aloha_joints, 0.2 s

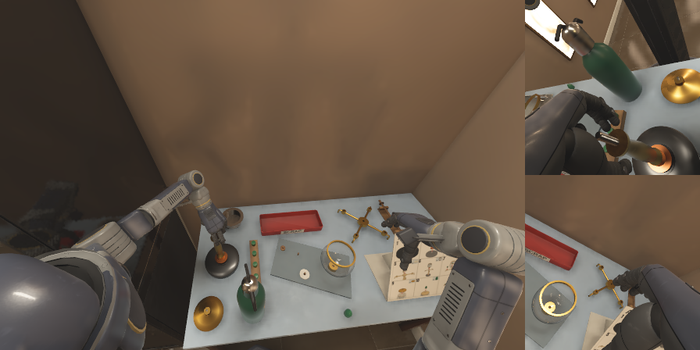R joints 21 26 -10 117 18 -106 -11, 463 -232 424, 0 0 -100, 98 20 0, 96, tips 15 -12 123, 21 106 124, 4 106 125, -13 107 122, -28 104 102. L joints 56 56 -82 54 89 -97 -123, 427 322 222, 0 0 -100, 51 86 0, 45, tips 16 -16 125, 23 -76 126, 6 -76 125, -10 -41 63, -22 -39 58. Torso joints 780. Base. Head 18 43. Camera 113 27 907, 70 22 -68, 30 -95 0
[0.981, 0.973, -1.429, 0.951, 1.545, -1.687, -2.149, 0.47, 0.016, -0.016, 0.125, 0.023, -0.076, 0.126, 0.006, -0.076, 0.125, -0.010, -0.041, 0.063, -0.022, -0.039, 0.058, 0.364, 0.451, -0.172, 2.041, 0.316, -1.854, -0.198, 1.00, 0.015, -0.012, 0.123, 0.021, 0.106, 0.124, 0.004, 0.106, 0.125, -0.013, 0.107, 0.122, -0.028, 0.104, 0.102, 0.780, 0.000, 0.000, 0.000, 0.308, 0.746]

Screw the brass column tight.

[1.174, 0.872, -1.386, 1.115, 1.506, -1.539, -1.796, 0.46, 0.015, -0.016, 0.125, 0.023, -0.076, 0.126, 0.006, -0.076, 0.125, -0.010, -0.041, 0.065, -0.021, -0.039, 0.059, 0.364, 0.452, -0.172, 2.042, 0.316, -1.856, -0.197, 1.00, 0.015, -0.012, 0.123, 0.021, 0.106, 0.124, 0.004, 0.106, 0.125, -0.013, 0.107, 0.122, -0.028, 0.104, 0.102, 0.780, 0.000, 0.000, 0.000, 0.308, 0.746]
